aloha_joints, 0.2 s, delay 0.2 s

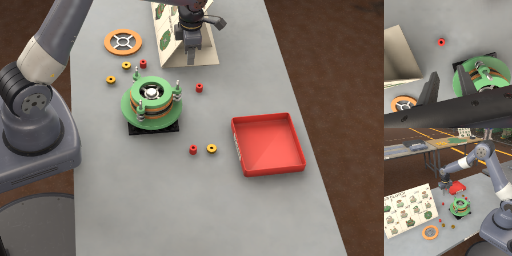R joints -8 42 78 0 59 26, 557 66 964, 1 0 -100, -30 -95 0, 35. Torso joints 541. Base. Camera -95 -1137 2277, 31 56 -77, 90 -44 5
[-0.133, 0.742, 1.364, -0.006, 1.025, 0.445, 0.32, 0.541, 0.000, 0.000, 0.000]

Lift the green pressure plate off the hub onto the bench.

[-0.172, 0.529, 1.630, -0.006, 0.977, 0.485, 0.32, 0.541, 0.000, 0.000, 0.000]
